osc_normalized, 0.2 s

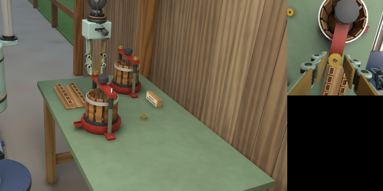R 460 392 259, 0 0 -100, -31 -95 0, 42. Base. Camera 1622 -680 832, -56 72 -40, 76 65 9

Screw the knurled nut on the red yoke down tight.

[0.000, 0.002, 0.000, 0.000, 0.000, 0.494, 0.52, 0.000, 0.000, 0.000]
